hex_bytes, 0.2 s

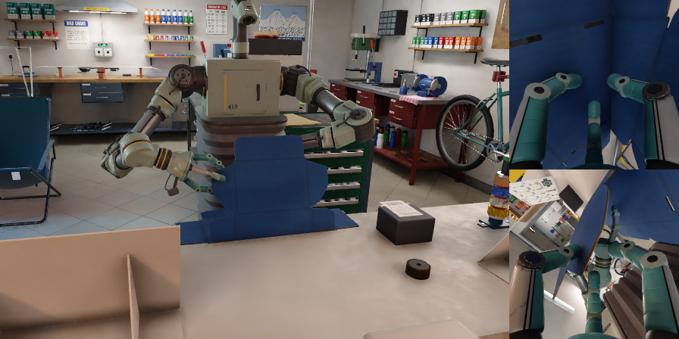R -95 377 1096, 91 37 16, -29 30 91, 41, tips 0 -28 146, 25 14 147, -25 14 147. L 95 511 1143, 7 74 -67, 58 -58 -58, 40, tips 0 28 147, 23 -14 148, -24 -14 147. Base. Camera 1393, 1 30 95, 100 -2 0

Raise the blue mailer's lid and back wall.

80F8E980F7C57E96BFB7E800800800800800800800800800800800800800800800A1E8008008008107FA7FD800800800800800800
